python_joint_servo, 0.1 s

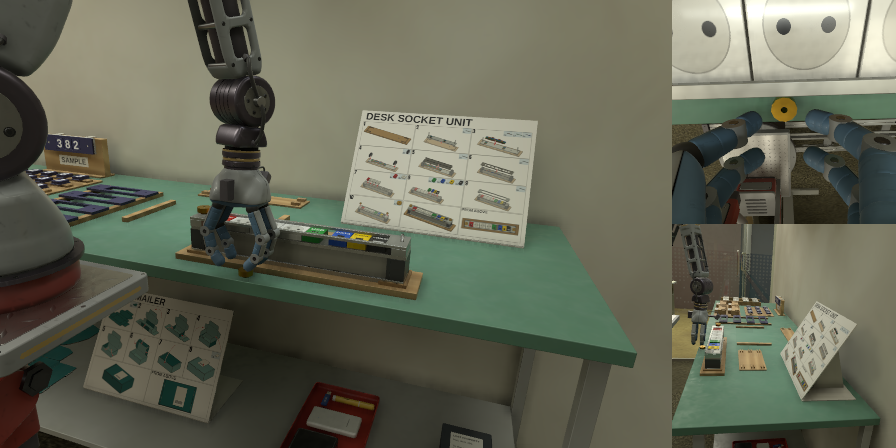R joints 33 22 144 -7 18 63, 544 -178 43, -7 0 -100, 0 -100 0, 36, tips 18 -25 146, 18 26 146, -18 25 147, -18 -26 147. Torso joints 392. Base. Camera -63 -524 322, 91 27 -30, 30 -95 4
arm.servo_j([0.582, 0.386, 2.512, -0.119, 0.307, 1.108])
arm.gripper.move(0.036)
arm.move_thumb(0.018, -0.025, 0.146)
arm.move_index(0.018, 0.026, 0.146)
arm.move_middle(-0.018, 0.025, 0.147)
arm.move_ring(-0.018, -0.026, 0.147)
torso.move(0.392)
base.move(0.000, 0.000, 0.000)

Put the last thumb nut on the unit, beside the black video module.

arm.servo_j([0.579, 0.391, 2.514, -0.132, 0.298, 1.120])
arm.move_thumb(0.018, -0.026, 0.147)
arm.move_middle(-0.018, 0.026, 0.147)
arm.move_ring(-0.018, -0.025, 0.147)
